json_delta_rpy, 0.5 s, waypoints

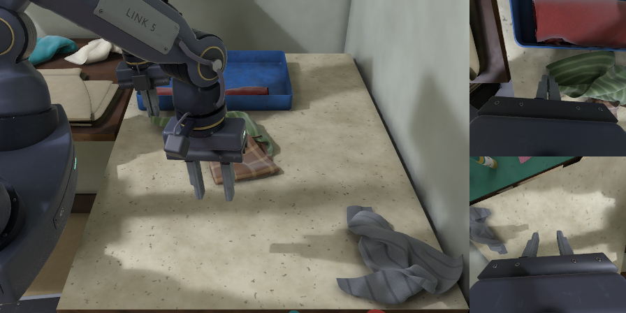R 432 -142 131, 10 -1 -99, -94 32 -10, 36. L 322 266 40, 11 -1 -99, 98 -15 12, 2. Base. Camera 398 -712 611, 9 80 -59, 99 -11 0

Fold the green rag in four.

{"right": {"position": {"x": 0.3, "y": 4.3, "z": 0.4}, "grip": 0.42}, "left": {"position": {"x": -1.7, "y": 0.6, "z": -2.7}, "rotation": {"roll": 0.0, "pitch": 0.0, "yaw": 0.1}, "grip": 0.03}}
